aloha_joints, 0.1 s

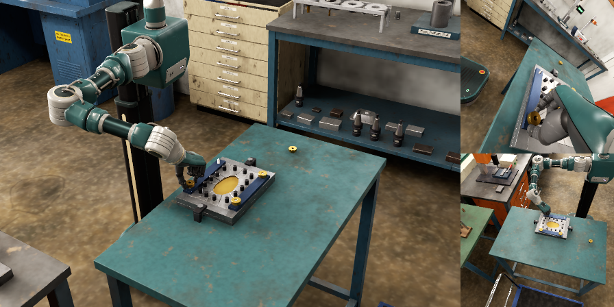R joints 95 90 -105 97 -55 70 102, 407 -388 61, 0 0 -100, 26 97 0, 14, tips 15 27 125, 15 67 126, 7 45 63, -10 43 56, -22 42 51. Torso joints 652. Base. Camera 1164 -1477 993, -41 74 -53, 88 48 -3
[1.664, 1.575, -1.824, 1.690, -0.956, 1.219, 1.780, 0.15, 0.015, 0.027, 0.125, 0.015, 0.067, 0.126, 0.007, 0.045, 0.063, -0.010, 0.043, 0.056, -0.022, 0.042, 0.051, 0.652, 0.000, 0.000, 0.000]

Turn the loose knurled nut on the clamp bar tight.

[1.631, 1.407, -1.800, 1.530, -0.921, 1.532, 1.341, 0.17, 0.014, 0.025, 0.124, 0.015, 0.069, 0.125, 0.007, 0.045, 0.063, -0.010, 0.044, 0.055, -0.022, 0.042, 0.051, 0.652, 0.000, 0.000, 0.000]
